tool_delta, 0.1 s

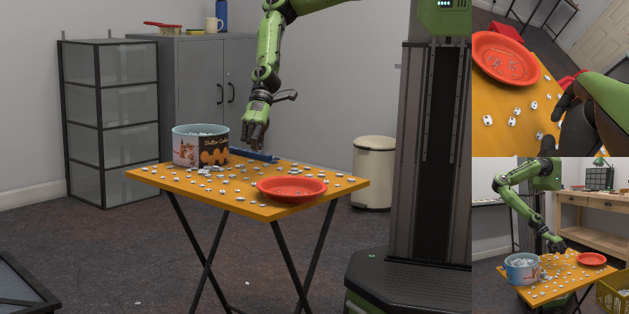R 56 377 1580, -9 99 -13, -26 -15 -95, 11, tips 18 28 106, 17 65 108, 7 44 74, -10 40 66. Base. Camera 444, 0 24 97, 100 -1 0

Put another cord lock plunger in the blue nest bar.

R503486495511508526499t500500500i500500500m500500499r500500500 B500500500
